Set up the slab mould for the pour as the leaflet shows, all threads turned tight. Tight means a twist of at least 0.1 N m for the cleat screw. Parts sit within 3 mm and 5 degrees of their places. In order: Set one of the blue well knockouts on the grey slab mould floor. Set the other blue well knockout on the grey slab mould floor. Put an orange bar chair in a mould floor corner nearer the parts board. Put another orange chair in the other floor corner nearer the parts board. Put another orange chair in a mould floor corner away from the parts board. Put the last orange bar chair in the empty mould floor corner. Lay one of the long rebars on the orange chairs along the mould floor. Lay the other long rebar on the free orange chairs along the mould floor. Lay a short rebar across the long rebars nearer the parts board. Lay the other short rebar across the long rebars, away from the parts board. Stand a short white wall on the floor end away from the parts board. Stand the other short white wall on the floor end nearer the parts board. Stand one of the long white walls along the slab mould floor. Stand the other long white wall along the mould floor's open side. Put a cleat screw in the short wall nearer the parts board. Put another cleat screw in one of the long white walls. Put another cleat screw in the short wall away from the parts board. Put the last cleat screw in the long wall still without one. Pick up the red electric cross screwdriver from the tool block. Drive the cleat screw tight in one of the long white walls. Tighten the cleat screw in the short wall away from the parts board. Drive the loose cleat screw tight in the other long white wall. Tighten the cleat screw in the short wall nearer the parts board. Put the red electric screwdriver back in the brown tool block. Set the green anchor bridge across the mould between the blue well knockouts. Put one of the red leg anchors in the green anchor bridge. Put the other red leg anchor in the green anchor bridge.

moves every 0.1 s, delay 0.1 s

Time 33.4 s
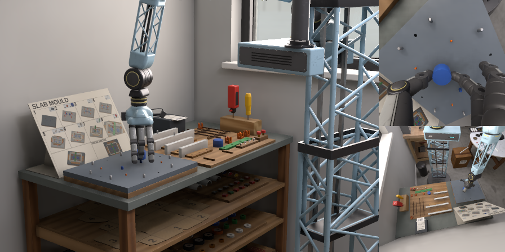C513 R453652786500600500521500402037t500469675i530595676m500529678r470595676e488473774

hold
hold
R503501500499500500500
R505502501
R504502501
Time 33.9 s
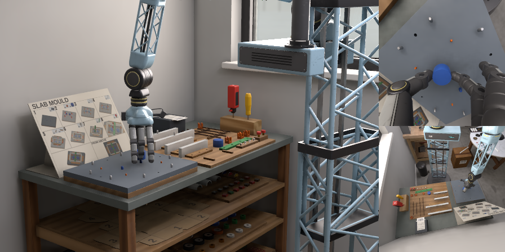C513 R454652786499600499521500402037t500469675i530595676m500529678r470595676e488473775

R502502501
R500505500
R500507500
R500508500
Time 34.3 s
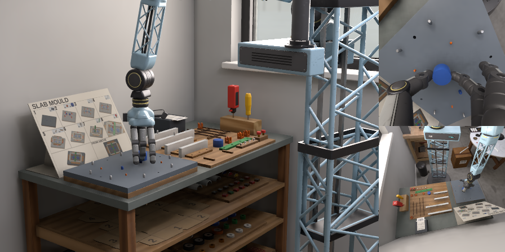C513 R455653786499600499521499402037t500469675i530595676m500529678r470595676e488474776

R500507500
R500505500
R500502500
hold
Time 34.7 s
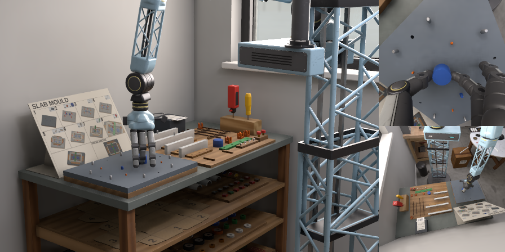C513 R455656786499600499521499402037t500469675i530595676m500529678r470595676e487476777

hold
Rt500512497m500482495
Rt500500501m500499500
Rt500499500m500501500
hold
Rt500499499
Rm500500499
Rt500496500m500503500
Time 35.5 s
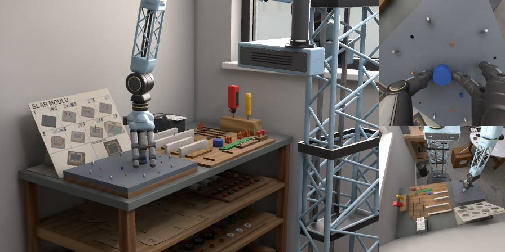C513 R455656786499600499521499402042t500467675i530595676m500532678r470595676e487476777

Rt500496500
hold
Rt500499500i500514493r500514493
Rt500499501i500520489m500501500r500520489
Ri500522486r500522486
Ri500516489r500516489
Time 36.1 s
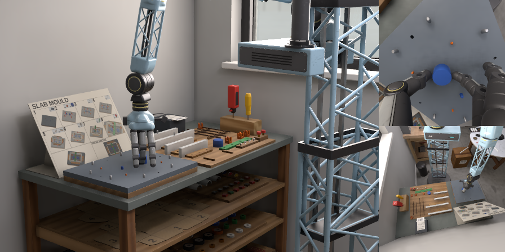C513 R455656786499600499521499402049t500463675i530606671m500535678r470606671e487477777

Ri500511491r500511491
Ri500506495r500506495
R501493501i500502498r500502498
R502481502i500505496r500505496
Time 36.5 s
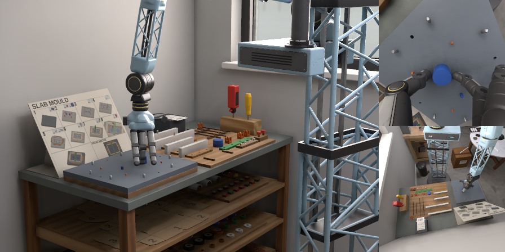C513 R455656786499600499521499402050t500462676i530621661m500535678r470621661e487477777

R508474509500501500500t500498500m500502500
R519479520500502500500i500503497r500503497
R529488532500503500500m500502500
R534495539500504500500
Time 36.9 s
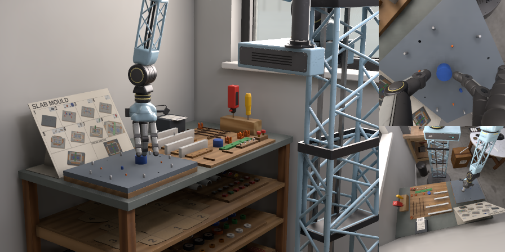C513 R458648790499600499519499402052t500461676i530624657m500536678r470624657e491469780

R537499541500504499500
R537500541500504499500
R537500542500504500500
R537500542500504500500
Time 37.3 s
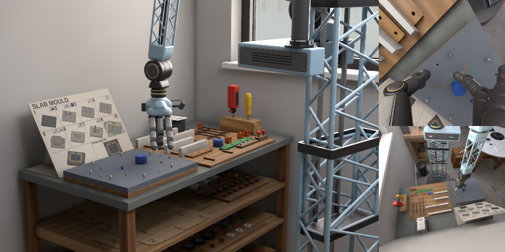C513 R472647806499600499514499401053t500461676i530624657m500537678r470624657e497466795

R537500542500504500500
R537500541500504500500
R537500541500504499500
R537500541500504499500
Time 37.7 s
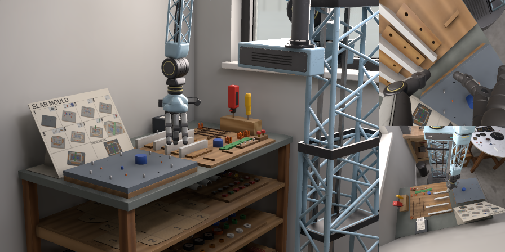C513 R488647823499600499508499400053t500461676i530624657m500537678r470624657e507464813

R537499541501504500500
R537500541501504500500e527499531
R537500541500503500500e528500530
R537500541500504500500e530501531
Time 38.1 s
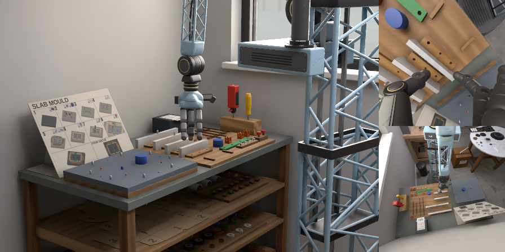C513 R503647839499600500503500400053t500461676i530624657m500537678r470624657e519464827

R537499542500504500500e532500531
R537500541501504499500e533501529
R536502540501504499500e532504527
R534506538e530507526
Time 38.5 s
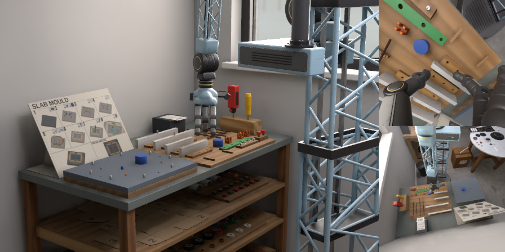C513 R518647856500600500498500400053t500461676i530624657m500537678r470624657e532464840

R529510532500502500500e525511524
R520516522500502500500e515515519
R511514513e507514512
R504508505
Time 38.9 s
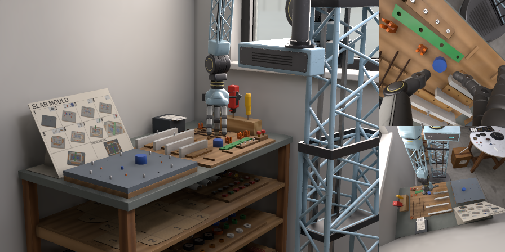C513 R530651869500600500494500400053t500461676i530624657m500537678r470624657e542469849

hold
hold
R499510498
R499521498
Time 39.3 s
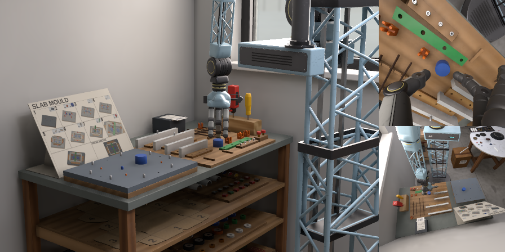C513 R531653870500600500494500400053t500461676i530624657m500537678r470624657e543471851

R499526498
R499522500
R500513499
hold
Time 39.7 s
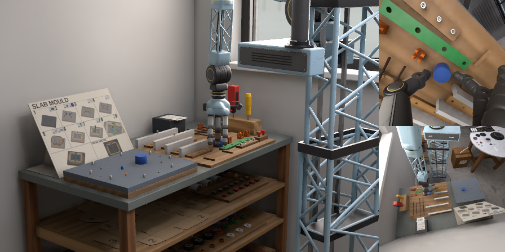C513 R530662870500600500494500400053t500461676i530624657m500537678r470624657e541479853

R500500500
Rt500502500m500498500
Rt500505500m500495500
hold
Rt500505500m500495500
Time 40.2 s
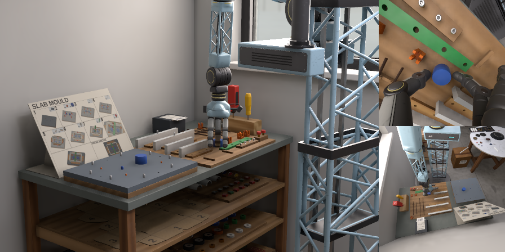C513 R531663870500600500494500400050t500462676i530624657m500536678r470624657e540480854

Rt500505500m500495500
Rt500505500m500495500
Rt500506499i500499501m500492498r500499501
Rt500516495i500494505m500475492r500494505
R500499500t500526490i500493506m500461483r500493506
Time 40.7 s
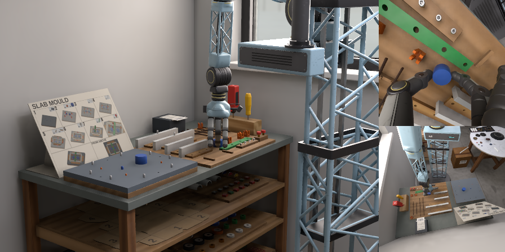C513 R531663870500600500494500400040t500467676i530624657m500531678r470624657e540480854

R500491500i500492506r500492506
R500482500t500525491i500492506m500463484r500492506
R500478500t500523492i500492506m500465485r500492506
R500480500i500492505m500465486r500492505
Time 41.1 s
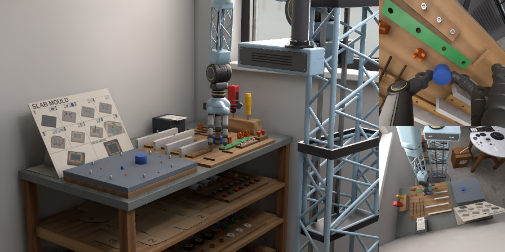C513 R531658870500600500494500400037t500469675i530614665m500530678r470614665e541477853

R500488500t500522493i500492505m500466487r500492505
Ri500492505r500492505
Rt500521493i500492505m500467487r500492505
Ri500492505r500492505
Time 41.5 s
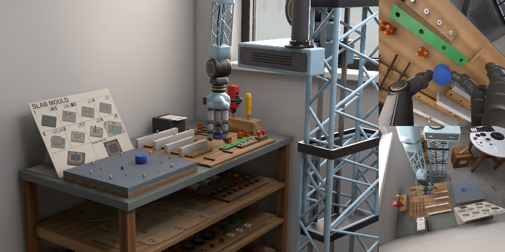C513 R531654870500600500494500400038t500469675i530605671m500530678r470605671e542472851

R500498499i500493503r500493503
R495489494
R489479487
R479477477i500498501r500498501
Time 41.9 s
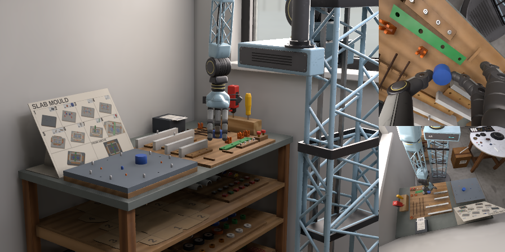C513 R529652868500600500494500400038t500469675i530596675m500530678r470596675e542470850

R472481468
R466489462500501500500
R464495459
R463499458499501500500
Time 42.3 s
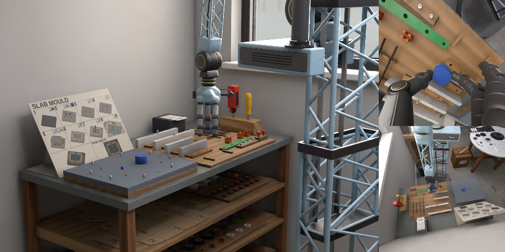C513 R518645855500600500493500400038t500469675i530595676m500530678r470595676e533463840

R464499458
R464499458499501500500
R464498458e467499461
R464498458499501500500e468499459
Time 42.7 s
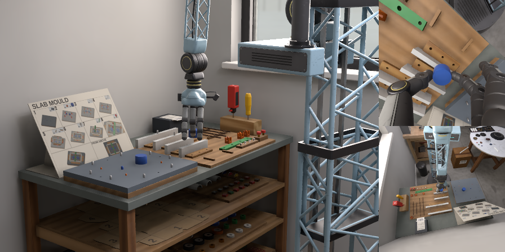C513 R503645838500600500492500400038t500469675i530595676m500530678r470595676e520462827

R464498458e471500460
R464499458500501500500e474500461
R464499458500501500500
R463498458
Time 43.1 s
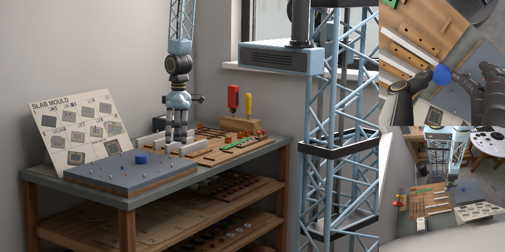C513 R488644821500600499490499400038t500469675i530595676m500530678r470595676e507462810

R463498459499501500500
R464498459
R465499459500501500500
R464498458500501500500e482504453
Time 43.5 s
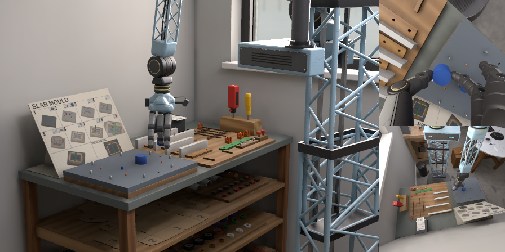C513 R472644804500600499489499401038t500469675i530595676m500530678r470595676e498462793

R464498458500501500500e484505453
R464498458500501501500e487505455
R465499459500501501500
R464500459500501500500
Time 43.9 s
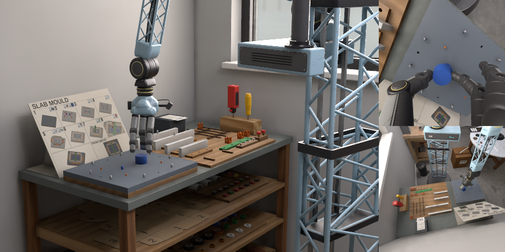C513 R457643787500600499487499401038t500469675i530595676m500530678r470595676e492464774

R465503460500501500500
R470509465
R476515471
R482519479
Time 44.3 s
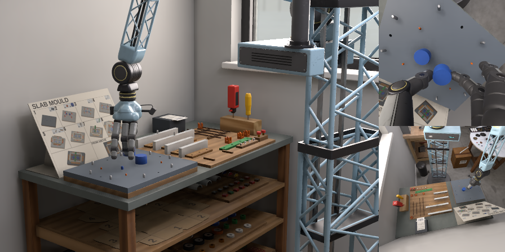C513 R444646772500600499486499401038t500469675i530595676m500530678r470595676e487469758

R487519485
R493513492e495513494
Re498506498
hold
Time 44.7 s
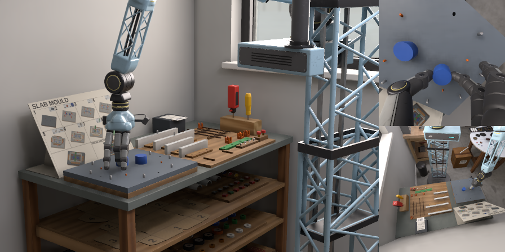C513 R439652766500600499486499401038t500469675i530595676m500530678r470595676e484477753

R501499501499501500500
hold
hold
R501504500
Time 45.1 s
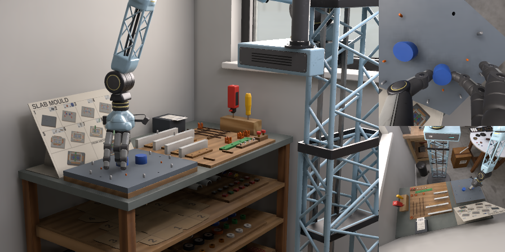C513 R439652767500600498485498401038t500469675i530595676m500530678r470595676e484477753

R501508501499500501500
R501511501
R500509501
R500506500
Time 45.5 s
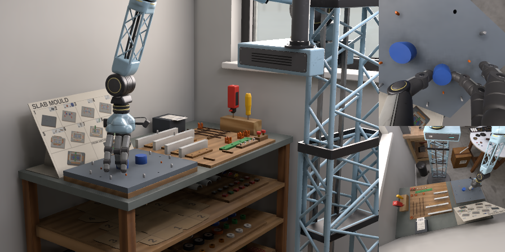C513 R439655767500600497485497401038t500469675i530595676m500530678r470595676e483479755

hold
hold
Rt500515496m500474491
Rt500505499m500491498
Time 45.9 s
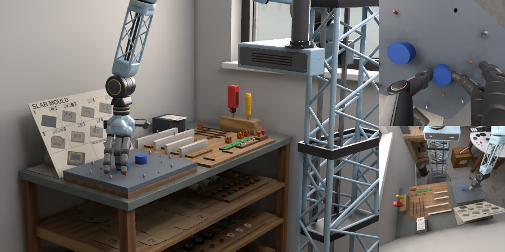C513 R439656767500600498485497401038t500469675i530595676m500530678r470595676e483481756

Rt500499500m500500501
Rm500501500
Rt500499500
Rt500499500m500500499
Rt500497500m500502500
Rt500496500m500503500
Rm500503500
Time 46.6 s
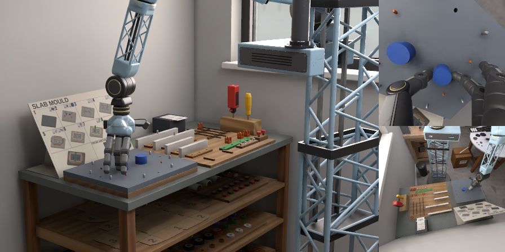C513 R439656767499600497485497401043t500466676i530595676m500533678r470595676e483481756

Ri500510495r500510495
Ri500519490r500519490
Ri500523486r500520488
Ri500515490r500515490
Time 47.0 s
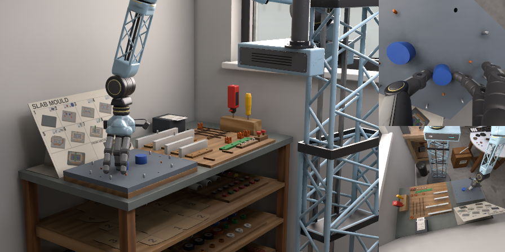C513 R439656767499600497485497401049t500463676i530604672m500535678r470604672e483481756

Ri500507494r500510491
Ri500505496r500511491
R501498500i500505496r500509492
R502486501t500499500
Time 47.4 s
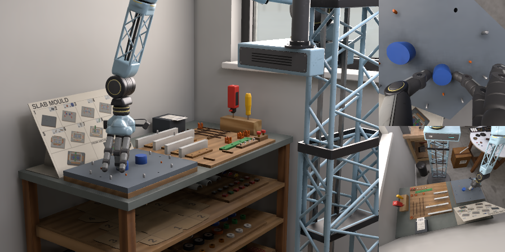C513 R439656767499600497485497401049t500463676i530617663m500536678r470618663e483481756

R504475505500501500500t500501500i500505495m500498500r500503497
R514475517499502500500t500504500i500504496m500495500e510475512
R526484530499504500500m500495500
R534493540499505500500t500505500m500495500
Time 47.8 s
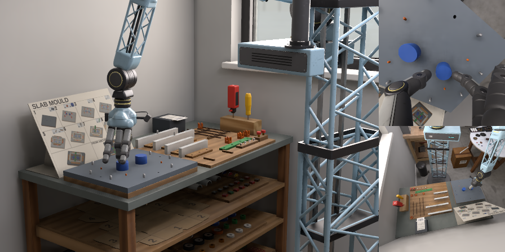C513 R441649769499600497484497401047t500464676i530621661m500534678r470621660e485474758

R537497543499506500500t500504500m500495500
R539500544498506500500t500504500m500496500r500504496
R539500544498506501500m500495499r500504497
R539500544498505501500t500511497i500501499m500483494r500501499
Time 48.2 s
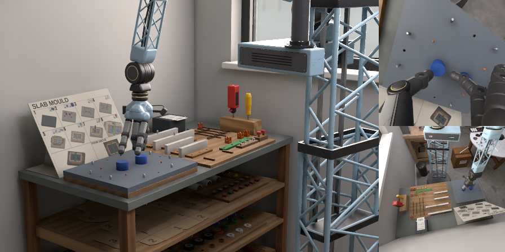C513 R456647786498600496476496403036t500469676i530620661m500528678r470621661e490468776

R538499544499506500500t500502500i500504496m500499500r500504497
R538499544499506500500i500503497m500504502
R538500543499506500500i500503497m500508503
R539500545498505500500t500498501m500504501
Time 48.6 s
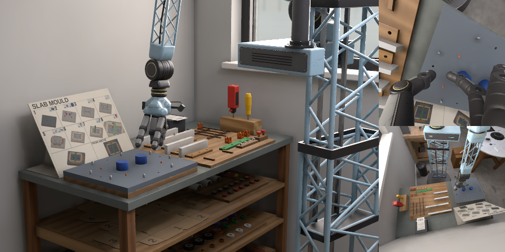C513 R472647803497600494469494405026t500473675i530619662m500523677r470624657e499465799

R539500545498505501500i500503497e530499549
R538500544498506501500i500503497e532499547
R538500543499506500500i500503497e534500545
R538500544499506500500i500504496e536500543
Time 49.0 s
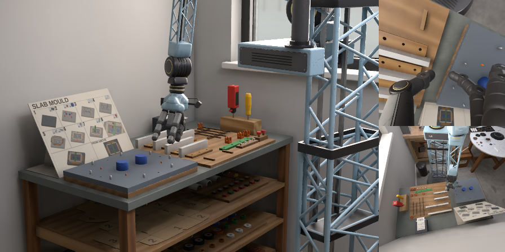C513 R488647821495600492461491408031t500472676i530617664m500526678r470624658e512465819

R538500544499506500500
R539500544499506501500i500506495
R538500544499505501500
R539500544499506500500
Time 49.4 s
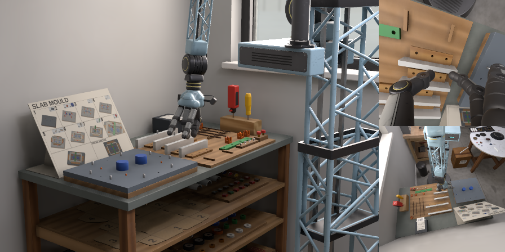C513 R503647839494599491454489412032t500472676i530616665m500526678r470624658e527465836

R539500544499506500500i500505496
R538500543499506500500i500505496
R539500544498506501500i500505496e539503525
R539499545499506501500i500504496e538503522
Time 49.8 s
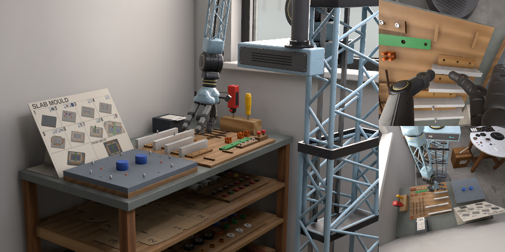C513 R521647859493599489446487417032t500472676i530621660m500527678r470624658e548466851

R538500543499505500500i500503497
R536503541499505500500
R533508537499504500500
R526513529500503500500
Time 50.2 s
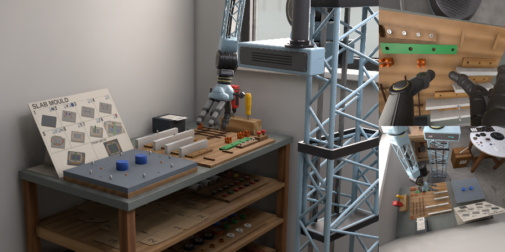C513 R535647874491599488441485421032t500472676i530624657m500527678r470624658e559468858

R517516519500502500500
R507512509
hold
hold
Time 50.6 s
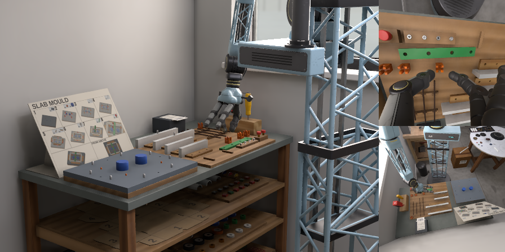C513 R543653883491599487438484423032t500472676i530624657m500527678r470624658e567474863

hold
R500510500500499500500
R499521500500498500500
R499526499
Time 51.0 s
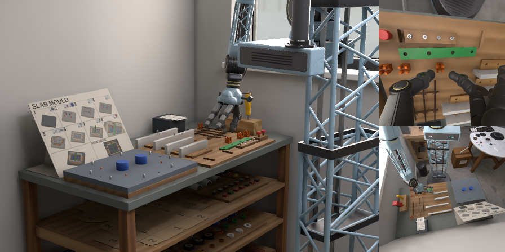C513 R542654883491599488439485422032t500472676i530625657m500527678r470624658e566475863

R499521499
R500512499
hold
hold
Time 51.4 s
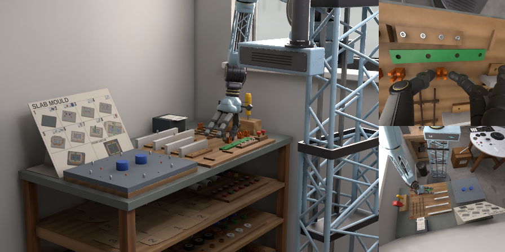C513 R542663883491599487440484422032t500472676i530625657m500527678r470624658e566483866

Rt500502500m500498500
Rt500505500m500495500
Rm500495500
Rt500505500m500495500
Rt500505500m500495500
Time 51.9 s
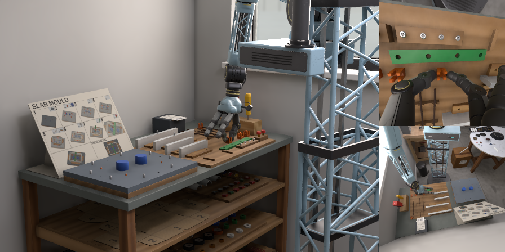C513 R542663883491599487440485422023t500476676i530625657m500522678r470624658e566483866

Rt500502499m500495498
Rt500511496i500495504m500482493r500498501
Rt500519492i500493506m500471486r500494505
R500499500t500521491i500493506m500470485r500491507
